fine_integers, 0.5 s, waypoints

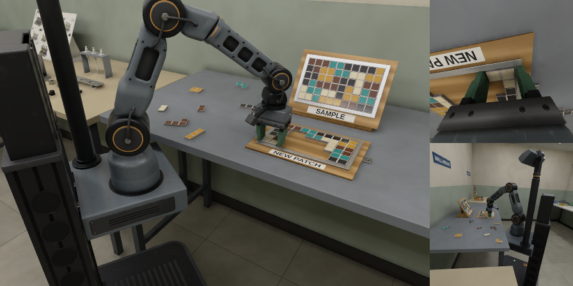R 457 -102 24, 0 0 -100, -51 86 0, 56. Base. Camera -66 -810 500, 37 79 -50, 90 -43 -1
45707,-10168,2372,-8249,30269,-16,5569,0,0,0

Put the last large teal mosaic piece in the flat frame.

45685,-10133,3429,-8372,30298,11,5392,22,5,-3
